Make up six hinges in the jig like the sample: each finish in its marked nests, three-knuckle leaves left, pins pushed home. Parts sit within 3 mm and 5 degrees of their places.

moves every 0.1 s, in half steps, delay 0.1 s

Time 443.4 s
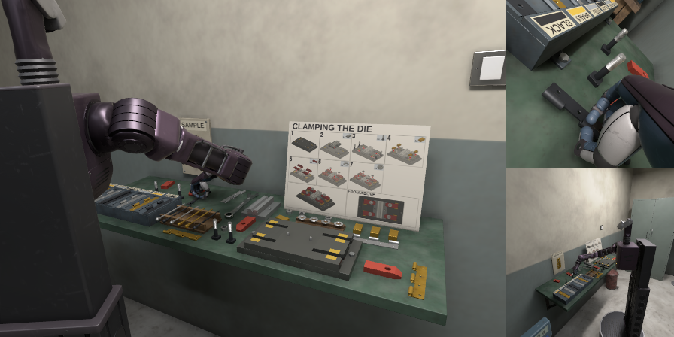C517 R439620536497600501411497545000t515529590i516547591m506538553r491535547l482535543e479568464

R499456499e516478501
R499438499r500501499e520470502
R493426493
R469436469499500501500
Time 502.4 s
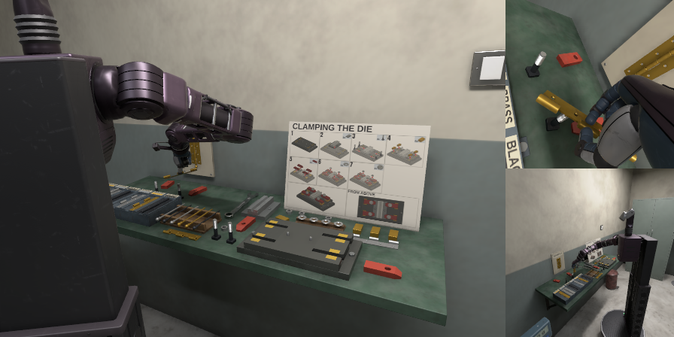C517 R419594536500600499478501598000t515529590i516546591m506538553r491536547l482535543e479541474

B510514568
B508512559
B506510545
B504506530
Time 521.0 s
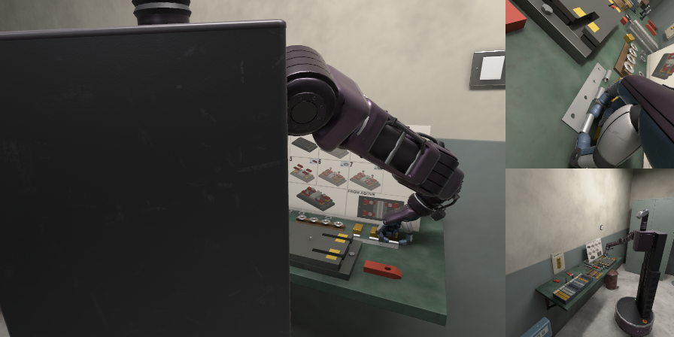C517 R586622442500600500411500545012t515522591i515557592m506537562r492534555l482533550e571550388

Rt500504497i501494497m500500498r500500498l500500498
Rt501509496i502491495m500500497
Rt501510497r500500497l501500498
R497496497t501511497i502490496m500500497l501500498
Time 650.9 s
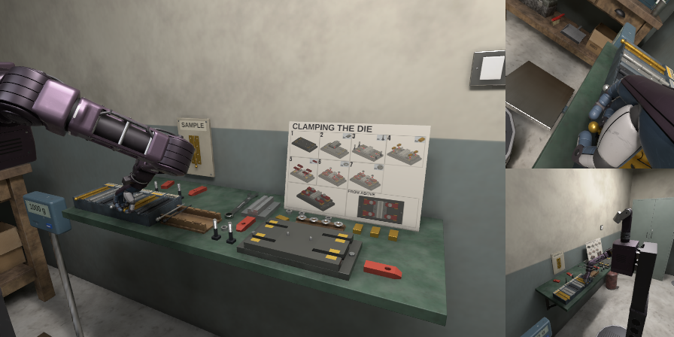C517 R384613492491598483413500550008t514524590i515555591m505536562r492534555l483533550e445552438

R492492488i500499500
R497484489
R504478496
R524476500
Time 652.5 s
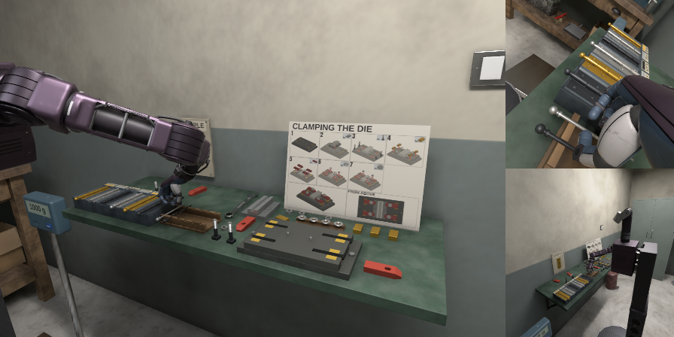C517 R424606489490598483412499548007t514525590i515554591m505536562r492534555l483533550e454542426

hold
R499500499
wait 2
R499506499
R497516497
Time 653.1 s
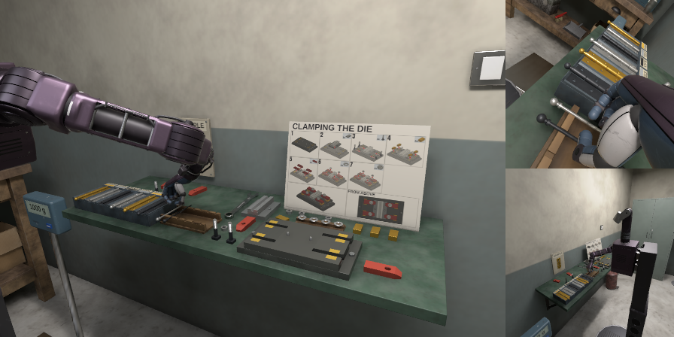C517 R426606489490598483412500548007t514525590i515554591m505536562r492534555l483533550e454542426

R497526497
R497530497500498497500
R497530497
R499526499
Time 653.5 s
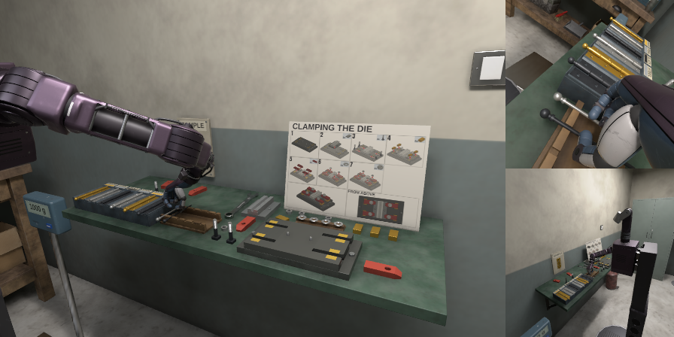C517 R426611489491598483412500547007t514525590i515554591m505536562r492534555l483533550e453544426

R497520500500500500500
R497514500
R497510500
R497508500
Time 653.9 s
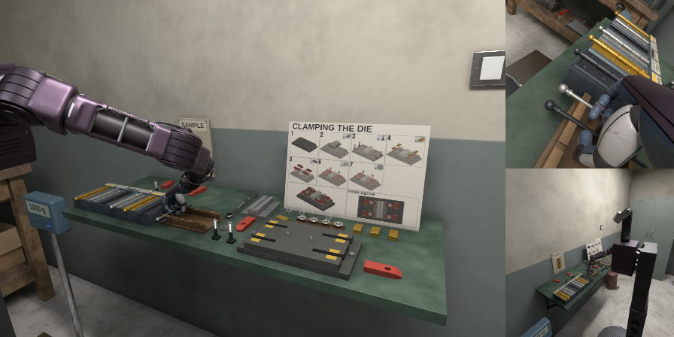C517 R426615489491598483412500547007t514525590i515554591m505536562r492534555l483533550e452546427

hold
R499504499i500500501
hold
hold
hold
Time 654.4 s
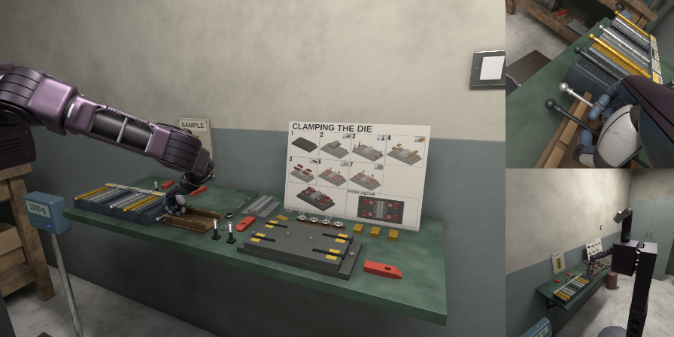C517 R426615489491598483412500547007t514525590i515554591m505536562r492534555l483533550e451546428

Rt500504500i500496500
hold
Ri500496500
Ri500496500
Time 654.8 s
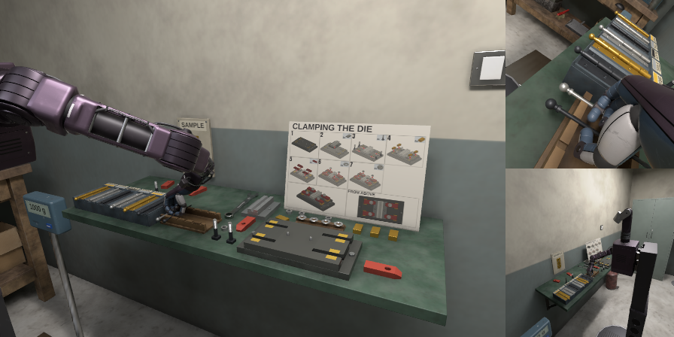C517 R426616489491598483412500547002t514529590i515550591m505536562r492534555l483533550e451546428

Rt500502500i500496500
Rt500502500i500495500
Rt500503500i500496500
Rt500504500i500496500
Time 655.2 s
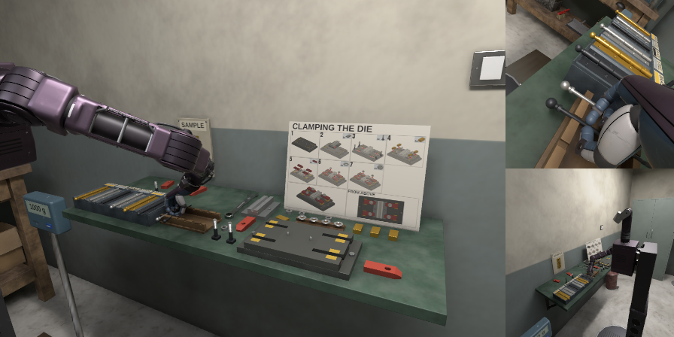C517 R426616489491598483412500547000t514531590i516546592m505536562r492534555l483533550e451546428

Rt500500499i500499499
Rt500501499i500498498m500500499r500500499l500500499
Rt501502499i501497498m500500498r500500498l500500498
Rm500500497r500500497
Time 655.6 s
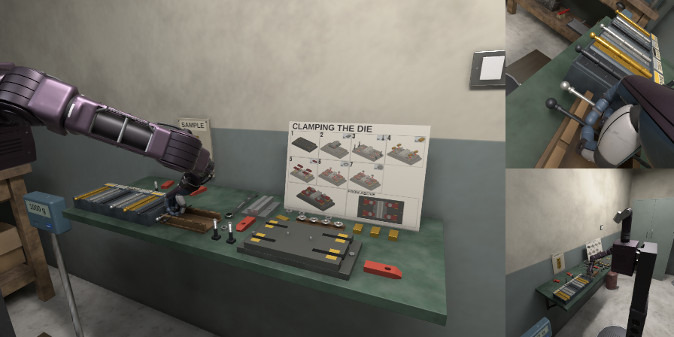C517 R426616489491598483412500547000t514531590i516545591m505536561r492534555l482533549e451546428

Rl500500498
Rt500502499m500500498
Rr500501499
Rl500500499
R499496499
R497494500
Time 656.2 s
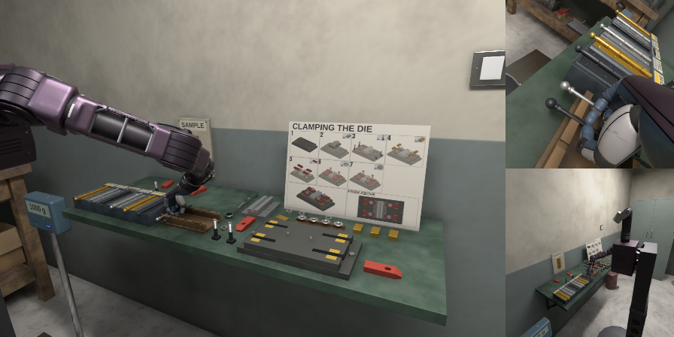C517 R426616489491598483412500547000t515532590i516544591m505536558r492535552l482533547e451546428

R499490501
R497486500
R497480500
R493476499e510480495
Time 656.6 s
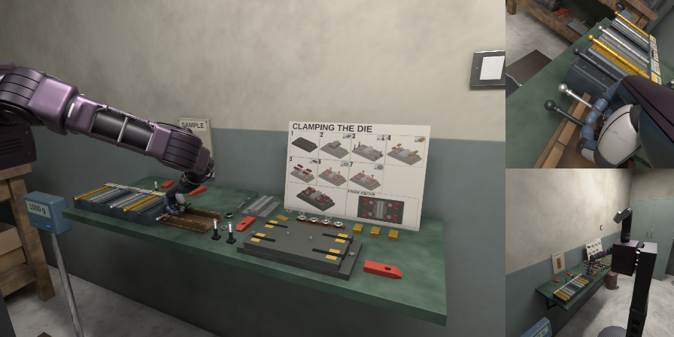C517 R426614489491598483412500547000t515531590i516544592m505536558r492535552l482533546e452546427

R487470499e510480495
R473462500
R450460501
R428462502
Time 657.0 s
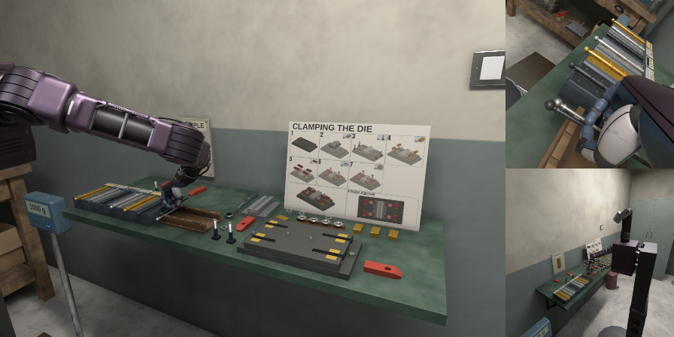C517 R423608489492598483412500547000t515531590i516544592m505536558r492535552l482533546e453542426

R404472501
R388480501499500501500
R380490501
R380496501e483516536
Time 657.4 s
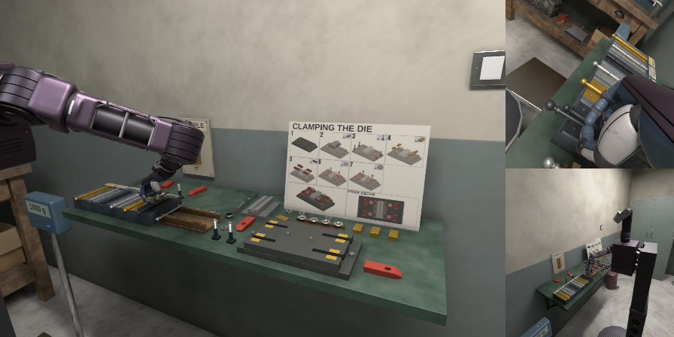C517 R405603489492598483412501547000t515531590i516544592m505536558r492535552l482533546e453542428

R380498501e479518543
R380498501
R378500502
R378500502
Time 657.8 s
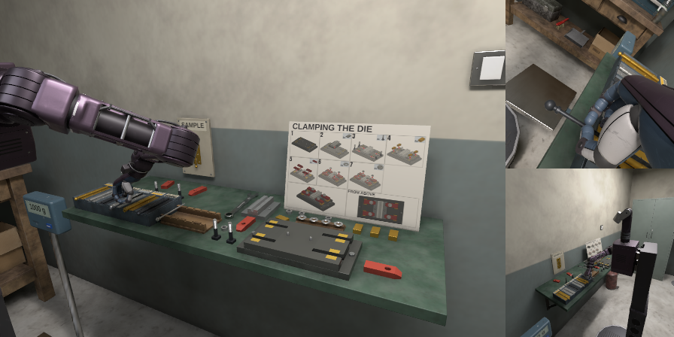C517 R382603489491598482412501547000t515531590i516544592m505536558r492535552l482533546e449546436

R378500502499502501500
R380502501
R387508499
R397512500
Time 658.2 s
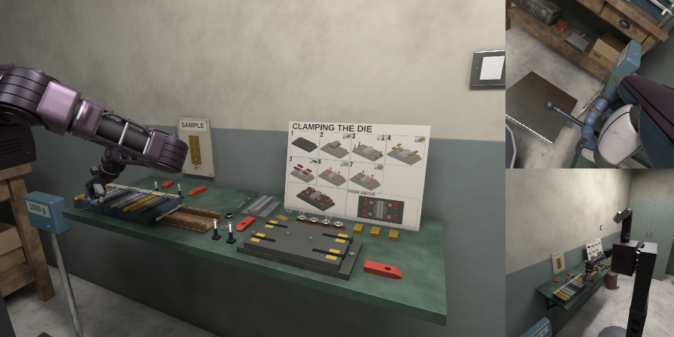C517 R360603489491598481412501547000t515531590i516544592m505536558r492535552l482533546e439553447

R418516501
R438520500
R460522499
R476522500
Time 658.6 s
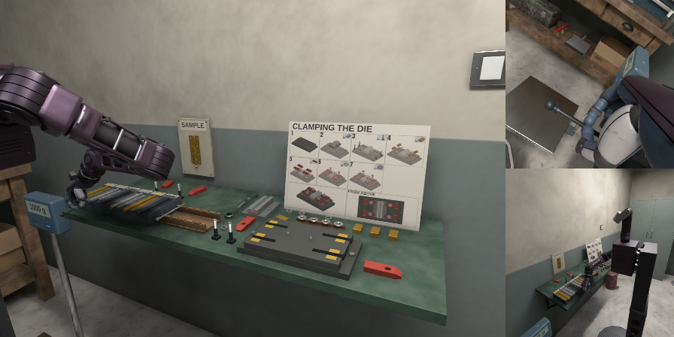C517 R345607489491598481412501548000t515531590i516544592m505536558r492535552l482533546e428559453

hold
hold
R500500500
hold
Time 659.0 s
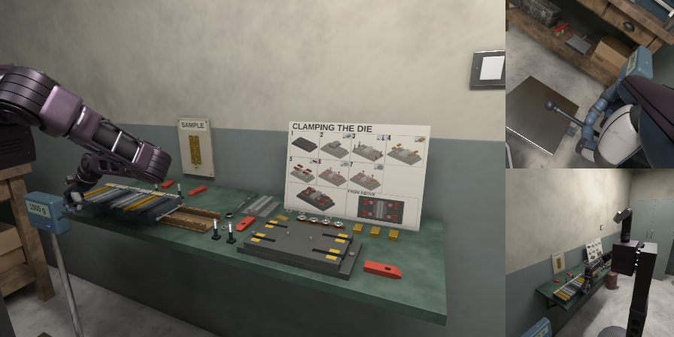C517 R343609489491598482412501548000t515531590i516544592m505536558r492535552l482533546e425561454

hold
R500502503
R505502507499500501500
R509502508
R512502511499500501500
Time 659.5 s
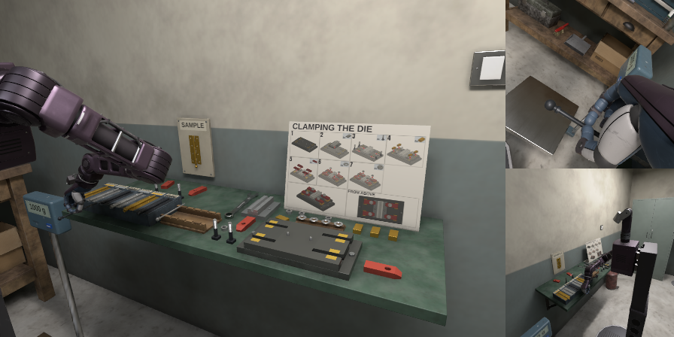C517 R344610489490598481412500548000t515531590i516544591m505536558r492535552l482533546e426561454

R509504511499498501500
R505506510
R500506508
R498506509
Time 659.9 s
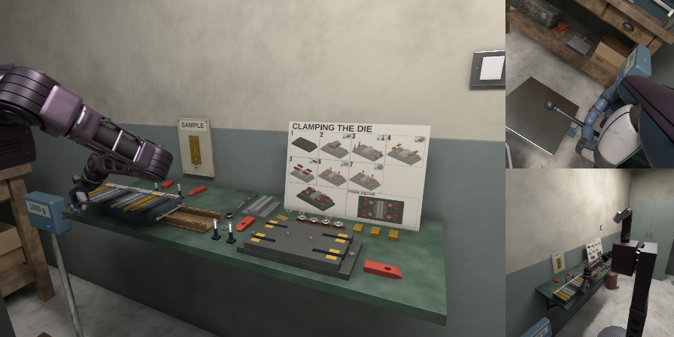C517 R346610491489597480412500547000t515531590i516544591m505536558r492535552l482533546e426560454

R498506509
R499506507
R500504506
R500502506
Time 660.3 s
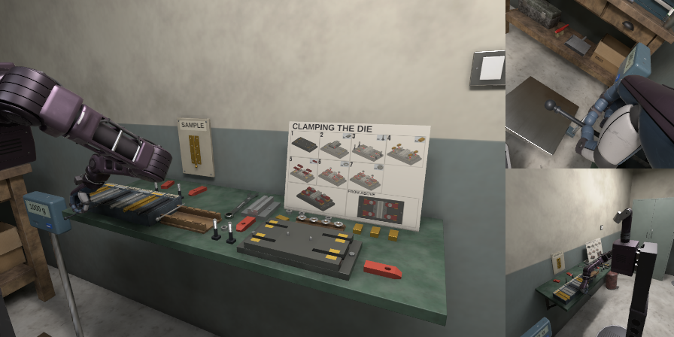C517 R346611493489597480412500547000t515531590i516544591m505536558r492535552l482533546e426560455

R500500506
R502498507
R502498504
hold
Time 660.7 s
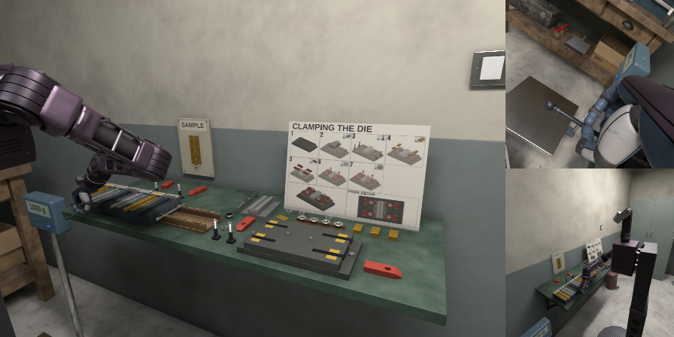C517 R346612494489597480412500547000t515531590i516544591m505536558r492535552l482533546e425560455

hold
hold
R500500503
R503500508
R506500514
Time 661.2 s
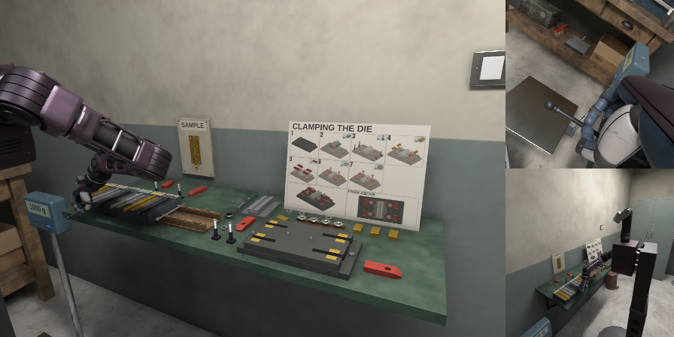C517 R347612494489597480412500547000t515531590i516544591m505536558r492535552l482533546e426560455

R508500518
R511500524
R514498529
R515498530
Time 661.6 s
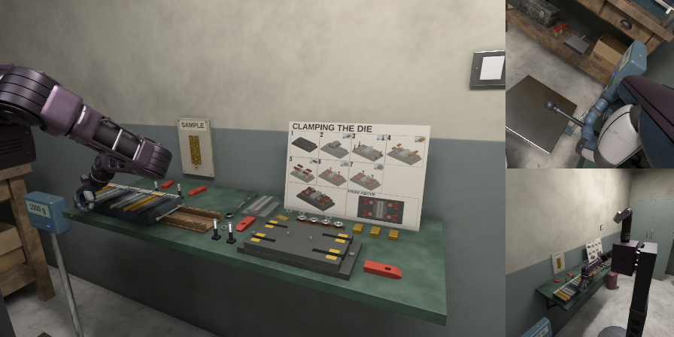C517 R348612498489597480412500547000t515531590i516544591m505536558r492535552l482533546e425559456

R514500529
R514500529
R513498528e498488511
R509498522e499488510
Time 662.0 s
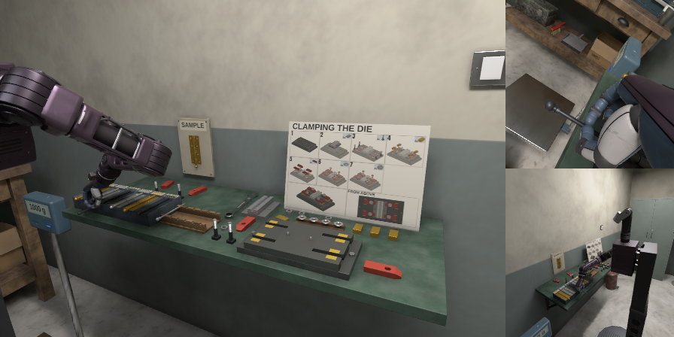C517 R352612504489597480412500547000t515531590i516544591m505536558r492535552l482533546e425558458

R508500515
R503500508
hold
hold
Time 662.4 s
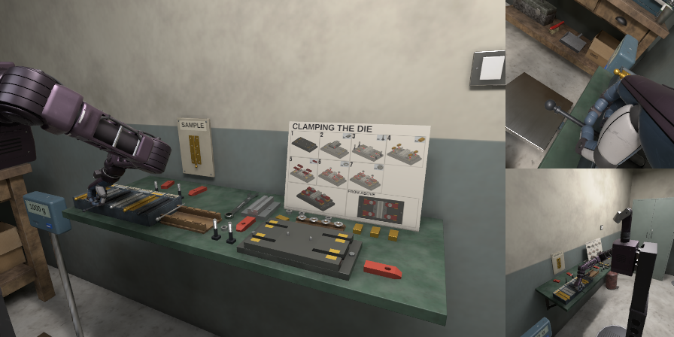C517 R353612507489597480412500547000t515531590i516544591m505536558r492535552l482533546e424556460

R499500499
hold
Ri500499500
Rt501500500i500499500
R499496499t500498500i500501500
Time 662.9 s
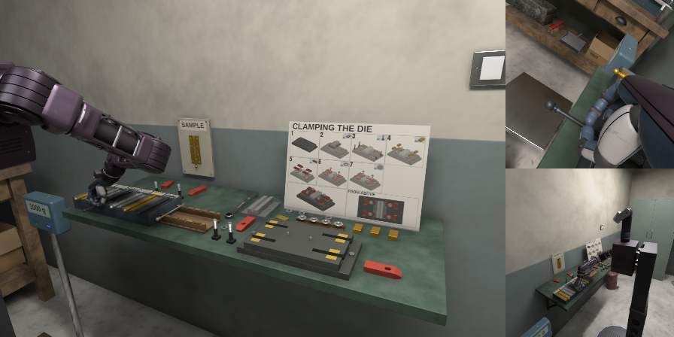C517 R354611507489597480412500547000t515531590i516544592m505536558r492535552l482533546e424556460

R497490497
R494484492
R489482485t500501500i500503500m500500501r500500501l500500501
R483484471t500502500i499503500m500500503r500500502
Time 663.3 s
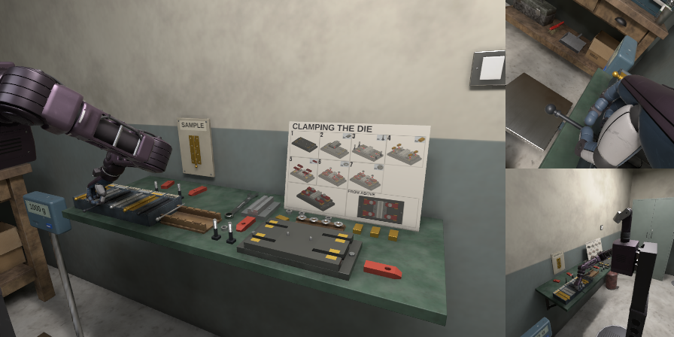C517 R353610506489598481412500547000t515530590i516545592m505536558r492535552l482533546e425556460

R475490456503500500500m500500503r500499503l500499502
R469500445504502498500m500500503l500499502
R466508442
R471516452501500499500r500500501l500500501
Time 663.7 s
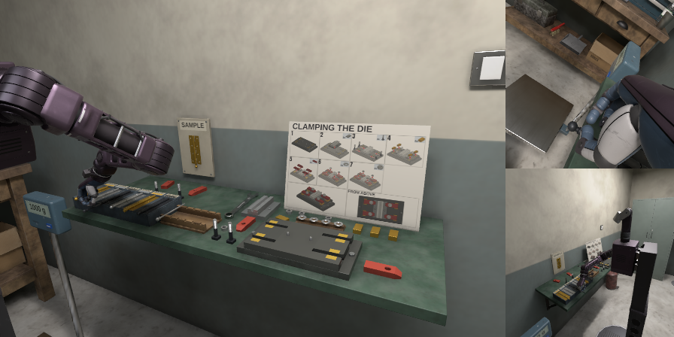C517 R349608498490598483412499548000t515531590i515548592m505536562r492534554l482532549e427557457

R483524474501500499500
R495524493
R503516508
R506506514
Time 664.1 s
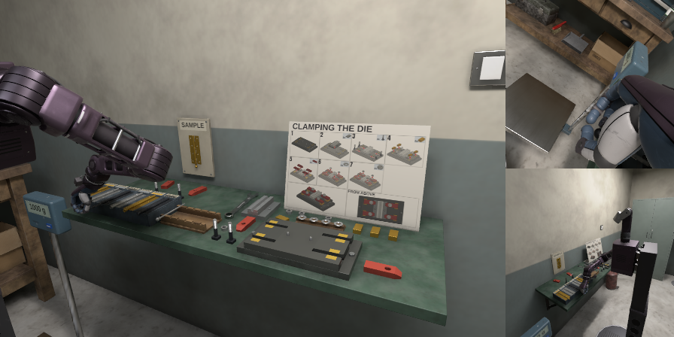C517 R347612494491598483412500548000t515531590i515548592m505536562r492534555l482532549e426560454

R508500518
R511498524
R514498532
R519500539
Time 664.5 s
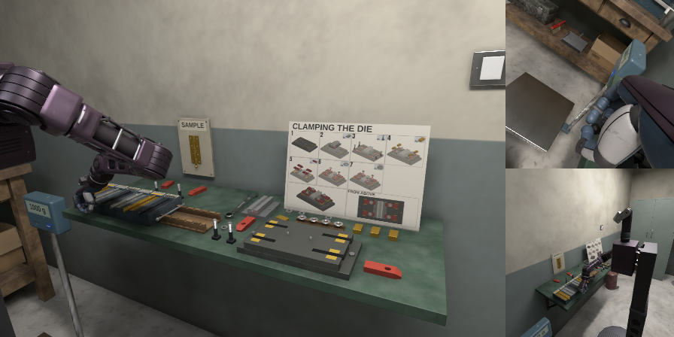C517 R349613497490598483412500548000t515531590i515548592m505536562r492534555l482532549e426559455

R520500540
R519500536
R515500530
R509500522
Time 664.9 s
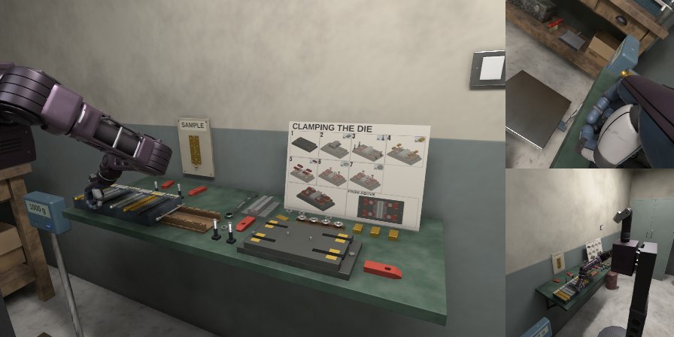C517 R353613505490598483412500548000t515531590i515548592m505536562r492534555l482532549e425557458

R508500515
R505500510
R503500508
hold
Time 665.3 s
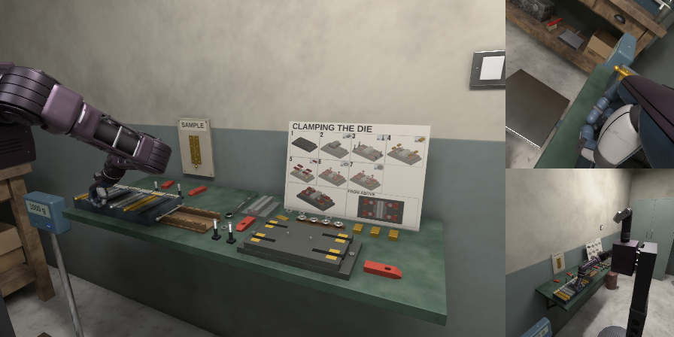C517 R354613508490598483412500548000t515531590i515548592m505536562r492534555l482532549e425557459

hold
Ri500499500
hold
R499500501
Rt499494500i499505499
Rt499493500i499506499
Rt499493500i499506500
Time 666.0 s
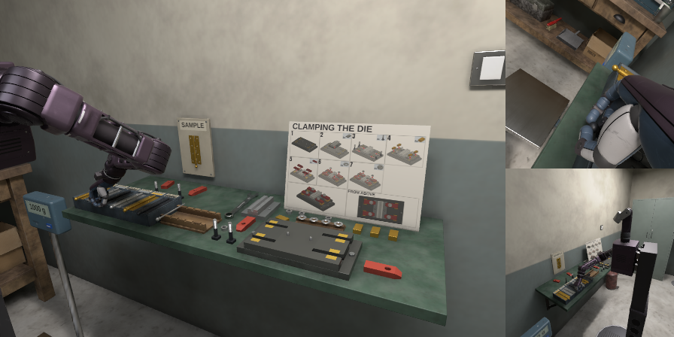C517 R354613508490598483412500548001t515530591i515550592m505536562r492534555l482532549e425557459

Rt500498500i500502500
R497498497
R495496493i500499500
R494492489e507492501
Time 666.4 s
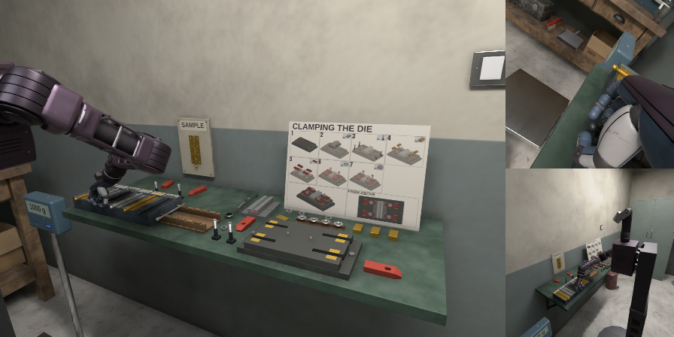C517 R354613508490598483412500548008t514524591i515555591m505536562r492534555l482532549e425557459

R497484489
R504476493
R524476492503500503500
R545478490505500507500
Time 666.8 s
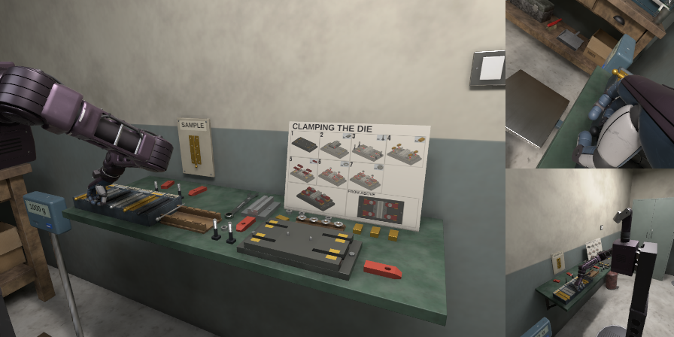C517 R354610507490598483412500548008t514524591i515554592m505536562r492534555l482532549e426555459

R572484484506500511500
R591486478508500515500
R605492474509498519500
R612496473511500521500
